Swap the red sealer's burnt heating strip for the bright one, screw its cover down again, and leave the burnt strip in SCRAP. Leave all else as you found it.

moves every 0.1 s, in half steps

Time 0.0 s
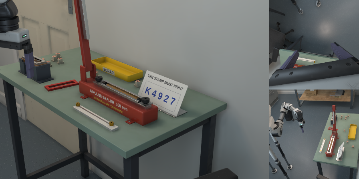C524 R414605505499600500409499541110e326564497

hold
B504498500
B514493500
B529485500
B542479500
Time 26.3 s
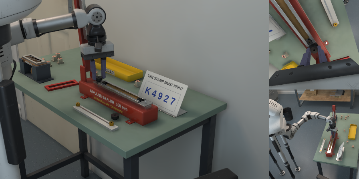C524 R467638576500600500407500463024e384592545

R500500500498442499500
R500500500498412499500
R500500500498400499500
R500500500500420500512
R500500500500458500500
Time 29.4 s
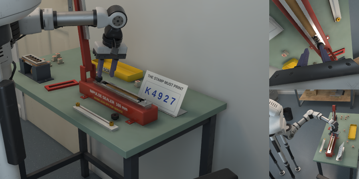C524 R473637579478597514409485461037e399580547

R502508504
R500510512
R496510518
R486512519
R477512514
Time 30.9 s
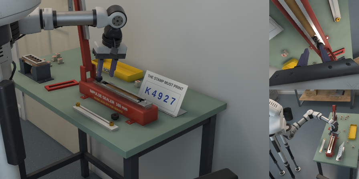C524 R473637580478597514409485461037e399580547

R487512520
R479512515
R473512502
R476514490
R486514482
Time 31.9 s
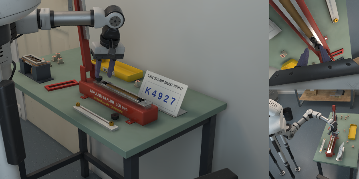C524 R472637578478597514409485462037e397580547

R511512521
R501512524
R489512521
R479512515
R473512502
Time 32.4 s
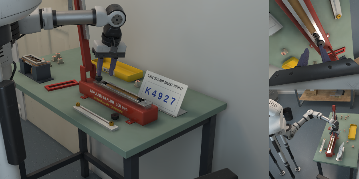C524 R472636582479597514409486461036e398580547

R476514490
R484514480
R496514476
R508512479
R518512486
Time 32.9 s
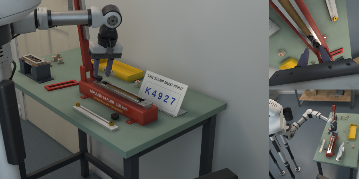C524 R469636579479597515409486461036e395579546

R523512498
R522512509
R512510519
R501510524
R489512521
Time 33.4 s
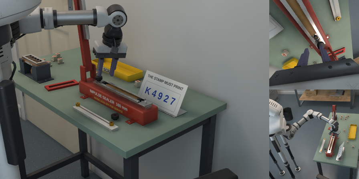C524 R473636581479597514409485462037e399580547

R479512515
R475512503
R476514490
R484514480
R496514476
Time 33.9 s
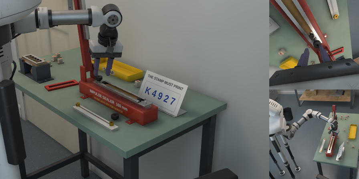C524 R469636581480597514409486461036e395579546

R510512480
R518512486
R523512498
R522512507
R515512510
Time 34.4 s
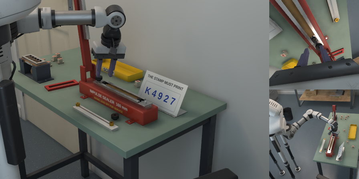C524 R472636579478597514409485461037e398579547

hold
hold
hold
R503512507
R500512514
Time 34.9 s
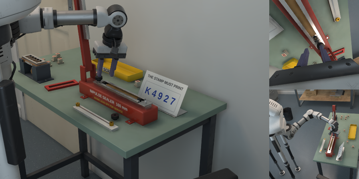C524 R473636579478597514409485461037e399580547

R494512520
R486512519
R476512511
R473512502
R476514490
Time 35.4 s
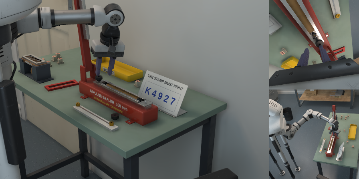C524 R471636582479597514409486461036e397579546

R486514482
R497512479
R508512479
R516512486
R522512495
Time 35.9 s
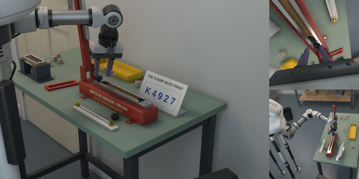C524 R470636579479597515409486461036e396579546

R520512506
R517510515
R505510522
R495512523
R484512518
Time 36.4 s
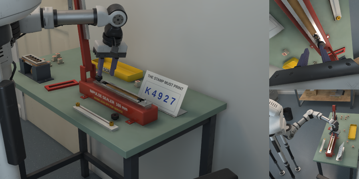C524 R473636581479597514409485462036e399579547

R476512511
R474512500
R478514491
R486514482
R497512479
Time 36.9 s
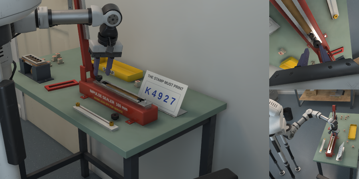C524 R469636581480597514409486461036e395579546

R503512480
hold
hold
R500512496
hold
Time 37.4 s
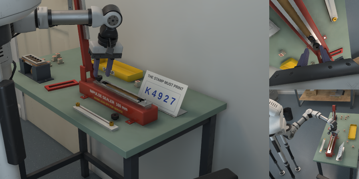C524 R469636579479597515409486461036e395579546

R500500500500500500500
R500498500
R498496499497506498500
R496496495487528487500
R494496491479554477500
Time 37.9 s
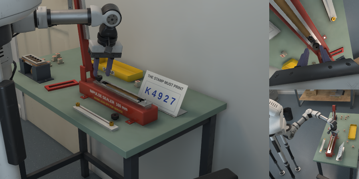C524 R469635578480597514407486465036e393579546

R490500489474564474500
R490504489475558480500
R494514494484536488500
R499522497
R501518498
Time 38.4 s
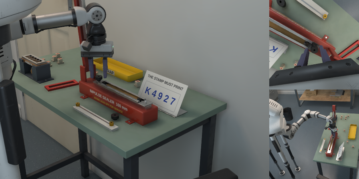C524 R468637576500600500400500508036e383587545

R500508500
hold
hold
hold
R500500500500500500484
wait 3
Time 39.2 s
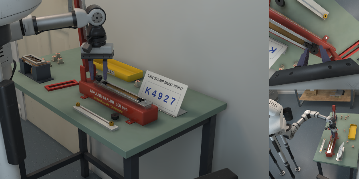C524 R468638576500600500400500508029e383588545

hold
hold
R502500501500492500500
R502500501500454500494
R502500501498412499500
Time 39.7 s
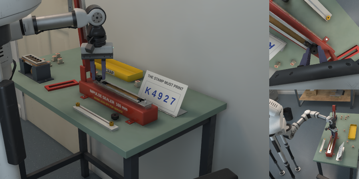C524 R467638576500600500401500488025e383587545

R500500500498388499500
R500500500497382501500
R500500500497382501500
R500500500497382501500
R500500500499382502500
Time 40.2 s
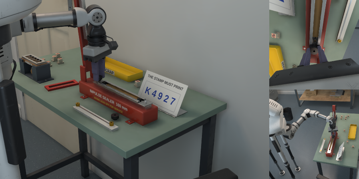C524 R468638576500600500458500409025e384583544

R498500499499390502510
R499500497499426502508e498498499
R499502497497466501500
R499500497498490499500
R500500500500502500500
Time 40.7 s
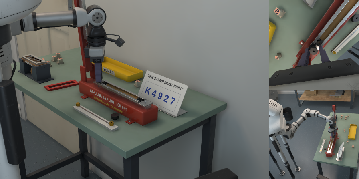C524 R468639576500600500501500400033e384582544

R500500500500536500500
R500500500500572500500
R499500502500592500500
R500500500502596501500
R500500500503598499500
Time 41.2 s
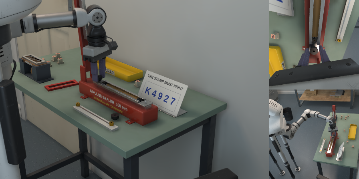C524 R468639576500600500440500420033e384584544

R500500500501598498500
R500500500500596500500
R500500500502596501500
R500500500502598501500
R499500502500592500500
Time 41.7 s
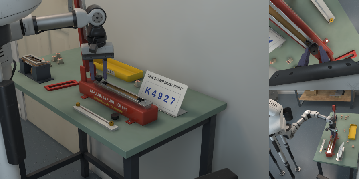C524 R468638576500600500401500484033e384587545

R500500500500560500500
hold
hold
R500500500500500500487
hold
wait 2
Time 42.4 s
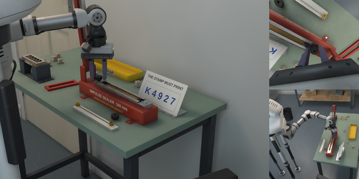C524 R467638576500600500401500510026e384588545

hold
hold
R502500501500492500500
R502500501500454500500
R502498501498410499500
R502498501498386499500
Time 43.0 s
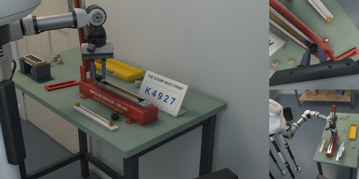C524 R467638576500600500402500481025e384587545

R500498500500382500500
R500496500500380500500
R500496500499380502500
R500498500497380501500
R500498500498388499500
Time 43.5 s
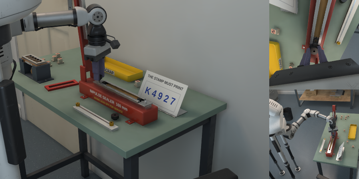C524 R468638576500600500467500406025e384582544

R498498499500428500500
R498498499500470500500
hold
hold
R498484499
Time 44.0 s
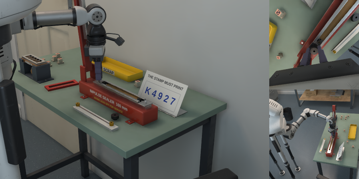C524 R468638576500600500499500400025e384581543

R498472499
R500474500
R500490500
hold
hold
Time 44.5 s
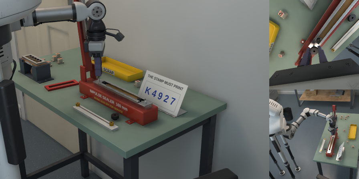C524 R468634576500600500499500400025e384579543

R514488462500496500500
R522480427500490500500
R500486406502478501500
R466506411499468502500
R459544434497472501500
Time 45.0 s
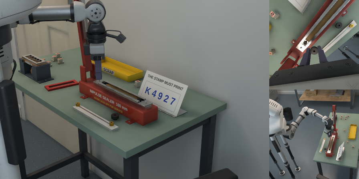C524 R469631562500600501509501400025e380575540

R472578459497482501500
R488600481
R495598492
R498574499
R500546500501500498511
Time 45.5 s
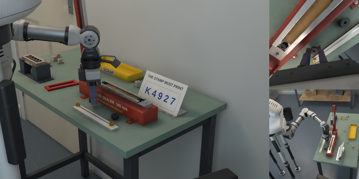C524 R464651555499600500520500402025e376583541

R500520500
hold
hold
hold
hold
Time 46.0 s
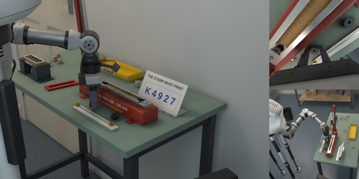C524 R464655555500600500520500402036e376584541

hold
hold
R500456500e498488496
R500414500
R503390499
R508396498500504500512
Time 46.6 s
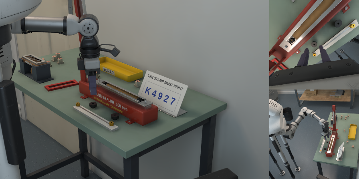C524 R464639554500600500520500402036e375579540

R529422492500526500500
R551454482500552500500
R570482475499568502500
R578494473500574500500
R581498473500578500500
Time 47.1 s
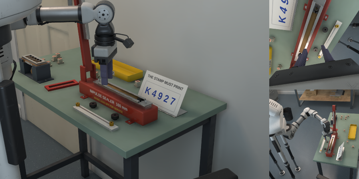C524 R479630550500600500471500404048e387576543

R581498473500578500500
R581498473500578500500
R575500474501572498500
R548500483501546498500
R519500493
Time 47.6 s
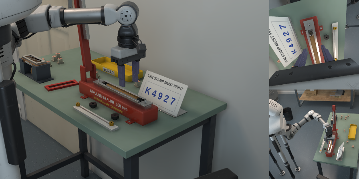C524 R496630544500600500425500433048e406579547

R502500501500502500500
hold
R500500500
R500514500
R499540502
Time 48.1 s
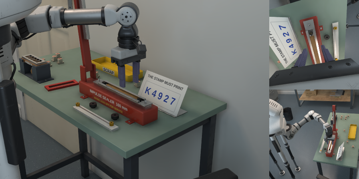C524 R496631544500600500425500433048e406579547

R499558502
R499554502
R500534500
hold
hold
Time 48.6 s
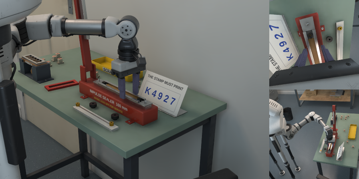C524 R496641545500600500425500433048e406584548

hold
R499500502500500500479
hold
hold
hold
hold
